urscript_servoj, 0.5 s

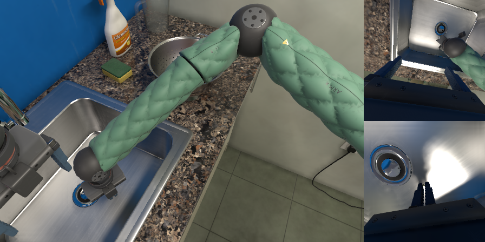R joints 106 26 -123 95 103 -63 87, 811 -76 755, 0 0 -100, -42 -91 0, 6. L joints 111 30 -92 95 -72 97 -114, 772 49 1105, 0 0 -100, 0 -100 0, 110. Torso joints 526. Camera 498 71 1495, 26 -55 -80, -90 -44 1
servoj([1.8431, 0.4575, -2.1552, 1.6606, 1.7909, -1.0975, 1.5116]) # right
rq_move(242) # right
servoj([1.9353, 0.5317, -1.5986, 1.6645, -1.2513, 1.6935, -1.9935]) # left
rq_move(0) # left
set_torso([0.526])

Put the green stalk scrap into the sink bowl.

servoj([1.8433, 0.4582, -2.1547, 1.6603, 1.7923, -1.0987, 1.5102]) # right
rq_move(198) # right
